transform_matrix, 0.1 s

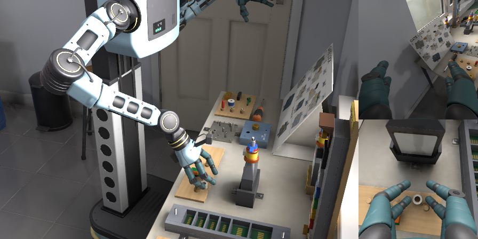R 445 -312 46, 55 18 -82, 31 -95 0, 29, tips 19 -22 132, 19 23 131, -19 23 131, -19 -22 131. L 286 498 324, 84 -40 -36, -52 -78 -35, 112, tips 19 66 131, 19 -66 131, -19 -66 131, -19 66 131. Base. Camera 854 -1223 834, -42 75 -51, 88 48 0
right matrix: 0.776 0.312 0.547 0.445 0.258 -0.950 0.177 -0.312 0.575 0.004 -0.818 0.046; gripper: 0.029; thumb: 0.019 -0.022 0.132; index: 0.019 0.023 0.131; middle: -0.019 0.023 0.131; ring: -0.019 -0.022 0.131
left matrix: 0.136 -0.520 0.843 0.286 -0.484 -0.777 -0.402 0.498 0.864 -0.354 -0.357 0.324; gripper: 0.112; thumb: 0.019 0.066 0.131; index: 0.019 -0.066 0.131; middle: -0.019 -0.066 0.131; ring: -0.019 0.066 0.131
base: 0.000 0.000 0.000

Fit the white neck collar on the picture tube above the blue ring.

right matrix: 0.776 0.312 0.548 0.444 0.258 -0.950 0.175 -0.311 0.575 0.005 -0.818 0.034
left matrix: 0.135 -0.520 0.843 0.286 -0.484 -0.777 -0.402 0.498 0.864 -0.354 -0.357 0.324
